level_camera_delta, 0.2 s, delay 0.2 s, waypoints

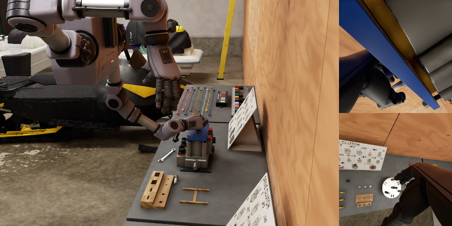R -37 301 1007, -36 89 29, 61 46 -64, 96, tips 15 -12 123, 26 105 124, 5 106 125, -16 106 122, -40 102 103. L 141 741 1959, 25 4 97, -97 1 25, 31, tips 15 -24 124, 23 -70 126, 5 -70 125, -11 -40 66, -27 -38 59. Base. Camera 1753, -1 33 94, 100 2 0

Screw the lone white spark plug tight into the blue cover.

R500500500501500500500t500500500 L500500500500500500499t499499500i500500500m500499500r500500499l500500500 B500500500
